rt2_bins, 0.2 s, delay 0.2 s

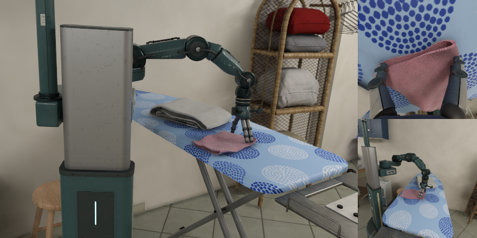R 188 -521 918, -6 -2 -100, -96 -27 6, 106, tips 0 -66 121, 10 71 120, -10 71 120. Camera -1167 -163 1385, 95 -8 -29, -6 -100 6

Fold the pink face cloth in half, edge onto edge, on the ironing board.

0 126 126 127 128 127 131 19 128 129 129 128 127 128 128 128 128
